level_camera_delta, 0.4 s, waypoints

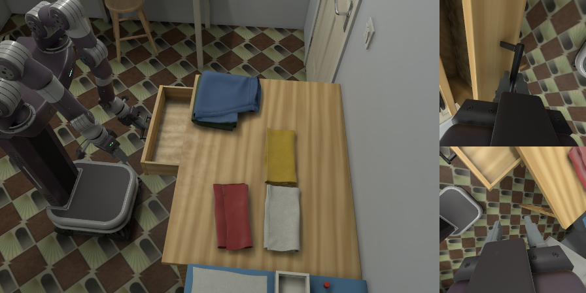R -381 1180 766, 34 94 -2, 78 -29 -55, 50. L -366 1421 1086, 59 81 -6, -80 59 8, 17. Base. Camera 2140, -1 83 57, 100 1 0

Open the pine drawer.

R500500500 L462502505501500508483 B500500500
